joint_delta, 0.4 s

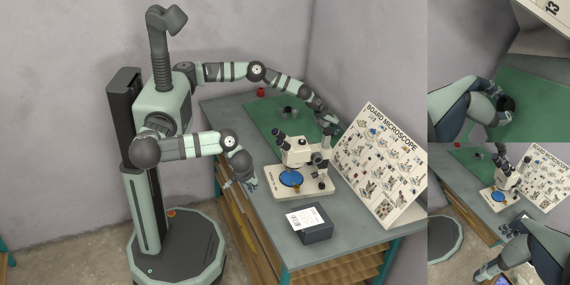R joints 162 57 27 107 64 -49 -75, 379 -307 253, -48 5 -88, 71 60 -35, 81, tips 13 -10 103, 18 89 104, 3 90 105, -11 90 102. L joints 94 20 41 40 32 -9 -35, 710 316 27, -1 0 -100, -97 -25 1, 28, tips 12 -18 104, 20 -57 105, 5 -58 105, -8 -34 54. Torso joints 705. Base. Camera 527 -1217 1209, -18 75 -64, 98 20 -4

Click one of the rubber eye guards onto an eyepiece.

Rt500500500i500500500m500500500r500500500 L500500500500500500500484t504469489i498516495m499515494r500500496 B500500500
